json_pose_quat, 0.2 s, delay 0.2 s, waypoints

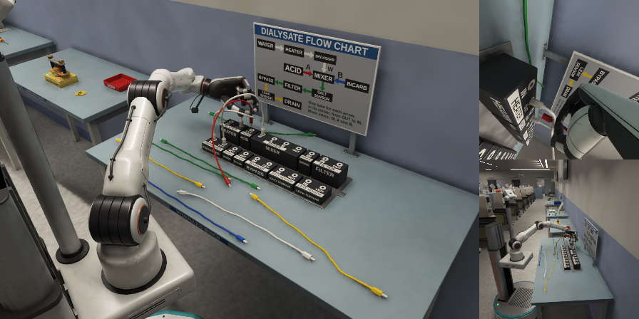R 681 309 146, 7 -96 -28, 100 8 -3, 0, tips 25 57 155, 27 74 157, 9 64 89, -14 61 79, -31 59 72. Base. Camera -60 -737 836, 44 69 -57, 82 -57 -5
{"arm": {"position": [0.681, 0.309, 0.146], "rotation": [0.436, 0.534, 0.594, -0.415], "gripper": 0.000, "thumb": [0.025, 0.057, 0.155], "index": [0.027, 0.074, 0.157], "middle": [0.009, 0.064, 0.089], "ring": [-0.014, 0.061, 0.079], "little": [-0.031, 0.059, 0.072]}, "base": [0.000, 0.000, 0.000]}

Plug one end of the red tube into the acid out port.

{"arm": {"gripper": 0.001, "thumb": [0.028, 0.076, 0.144], "index": [0.030, 0.056, 0.146], "ring": [-0.014, 0.062, 0.079], "little": [-0.030, 0.059, 0.073]}}
